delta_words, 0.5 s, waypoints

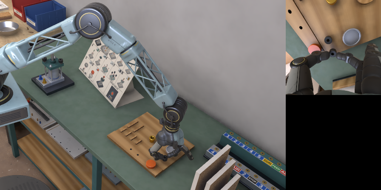R 214 1136 1026, 0 100 0, 95 0 31, 17, tips 0 -23 159, 30 108 170, 0 17 160, -30 112 167. Camera 1187, 6 61 79, 100 -10 0

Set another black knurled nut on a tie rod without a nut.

R left 59 up 73 away 59 ccw 3 close 15t500514492i500499500m500481490r500486508
